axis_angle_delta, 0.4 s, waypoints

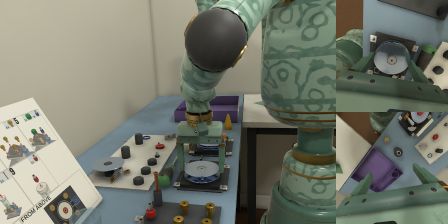R 434 -88 295, -1 2 -100, 15 99 2, 110. L 194 332 36, 0 0 -100, 90 43 0, 94. Base. Camera -216 918 380, 64 -73 -25, -76 -64 -7

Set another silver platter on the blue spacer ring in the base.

right position: 0.0 0.0 0.0
left position: 0.0 0.0 -0.8; gripper: 8.5
base: 0.0 0.0 0.0
